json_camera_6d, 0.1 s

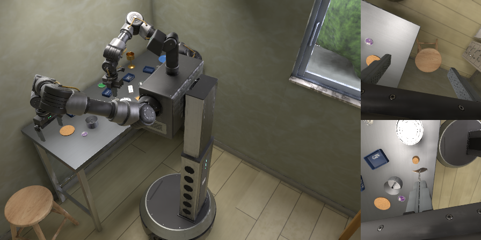R -387 -152 1826, -2 73 68, 93 26 -25, 0. L -633 55 1521, -2 73 69, -45 61 -65, 110. Base. Camera 1387, 2 -73 -69
{"right": {"position": [-0.387, -0.152, 1.826], "rotation": [0.364, -0.632, 0.684, 0.931, 0.262, -0.253], "gripper": 0.000}, "left": {"position": [-0.633, 0.055, 1.521], "rotation": [0.892, 0.322, -0.317, -0.451, 0.607, -0.655], "gripper": 0.110}, "base": [0.000, 0.000, 0.000]}

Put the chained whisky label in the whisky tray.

{"right": {"position": [-0.362, -0.191, 1.850], "rotation": [0.371, -0.631, 0.682, 0.928, 0.267, -0.258], "gripper": 0.000}, "left": {"position": [-0.633, 0.055, 1.521], "rotation": [0.892, 0.322, -0.316, -0.451, 0.606, -0.655], "gripper": 0.110}, "base": [0.000, 0.000, 0.000]}
